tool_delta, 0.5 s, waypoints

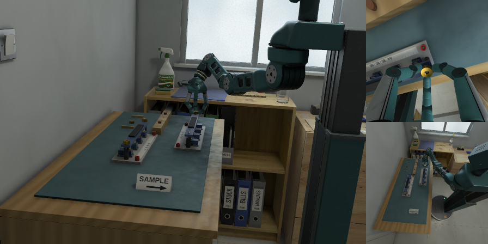R 83 459 1828, 0 100 -1, 84 1 54, 26, tips 0 -21 152, 18 11 152, -19 11 152. Base. Camera 1409, 1 27 96, 100 -5 0

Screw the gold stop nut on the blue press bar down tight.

R500501500500500541480t500510496i488493494m513492494 B500500500
